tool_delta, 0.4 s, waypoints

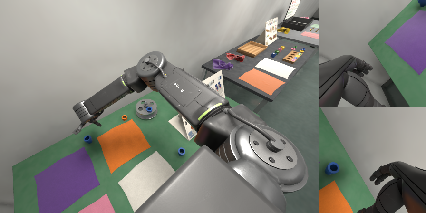R -329 527 368, 13 98 16, -80 1 60, 58, tips 12 4 105, 20 74 105, 5 74 105, -9 34 55, -18 33 50. L -533 568 -113, 0 100 0, 64 0 -77, 81, tips 13 10 103, 18 -89 104, 3 -90 105, -11 -90 102, -24 -88 86. Base. Head -40 48. Camera 1568, 0 74 67, 100 0 0

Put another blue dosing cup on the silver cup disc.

R525505597500500499501t500500500i500500500m500500500r500500500l500500499 L500500500500500500500 B500500500
